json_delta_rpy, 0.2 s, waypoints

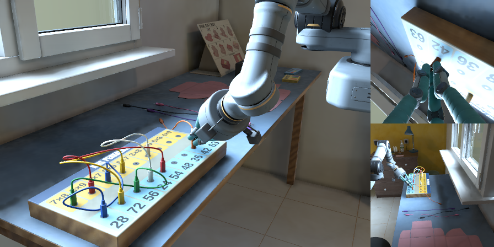R 442 271 73, 64 -46 -62, -50 36 -79, 7. Camera 58 1030 430, 45 -82 -35, -88 -48 0

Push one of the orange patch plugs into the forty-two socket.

{"arm": {"position": {"x": 0.4, "y": -0.9, "z": 0.0}, "rotation": {"roll": 0.2, "pitch": 0.5, "yaw": 0.0}, "grip": 0.19}}
